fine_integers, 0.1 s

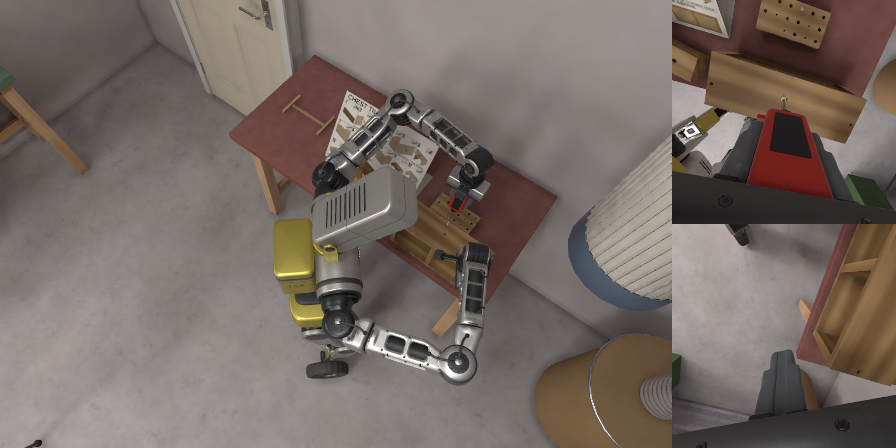R 414 -78 281, 0 0 -100, 22 98 0, 0. L 440 143 384, 0 1 -100, 77 -64 -1, 42. Base. Camera 35 -481 1580, 2 43 -90, 100 -7 -2
41446,-7756,28054,-3504,-31199,62,0,43951,14337,38434,-28392,-13225,-62,4181,0,0,0

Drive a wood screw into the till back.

41456,-7755,28088,-3504,-31202,58,0,43474,13247,36911,-28699,-12728,-10,3187,10,4,-1
